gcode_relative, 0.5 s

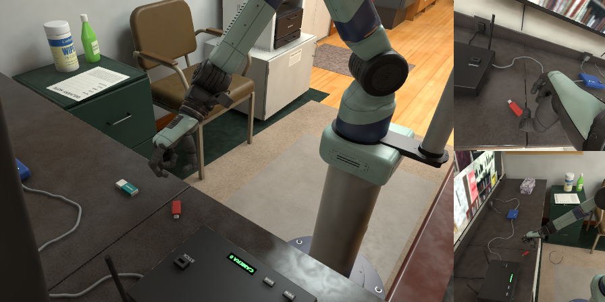R 240 530 80, -27 26 -93, 32 93 17, 20, tips 17 23 106, 17 72 107, 6 43 74, -10 41 66, -21 39 60. Camera -227 920 590, 51 -62 -59, -77 -64 0

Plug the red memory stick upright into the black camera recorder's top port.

G91 G1 X19.6 Y-16.6 Z-14.1 A-2.0 B6.9 C-13.5 S20.0
